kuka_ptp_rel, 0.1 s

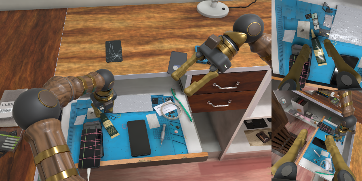R joints 87 24 126 89 121 83 -35, 431 12 351, -26 76 -59, 95 30 -3, 50. L joints 114 26 39 80 -70 -52 68, 590 254 60, 19 8 -98, 43 -90 1, 39. Torso joints 241. Camera -18 187 812, 68 -7 -73, -10 -100 0

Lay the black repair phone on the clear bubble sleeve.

L: PTP_REL {A1 3.13, A2 -1.48, A3 -2.25, A4 6.77, A5 -5.52, A6 3.35, A7 6.91}
L: GRIP(41.5)
